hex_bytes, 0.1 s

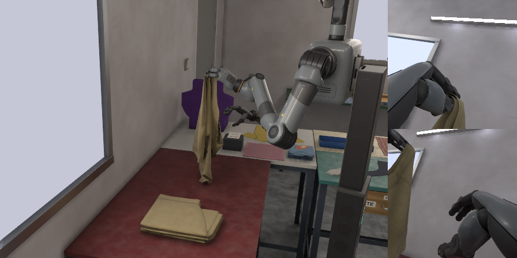R 227 636 2096, -76 42 -49, -55 -83 14, 59, tips 17 9 123, 27 85 124, 6 85 125, -16 85 121. L 89 330 1827, -74 9 67, 52 71 48, 0, tips 14 -40 124, 24 -52 125, 6 -52 125, -13 -47 120. Base. Camera 911, 1 32 95, 100 -3 0

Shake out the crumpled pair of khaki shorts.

80080080080080080060E800800800800800800800800800800800800800800800800800800FFF800800800800800800800800800800800800800800800
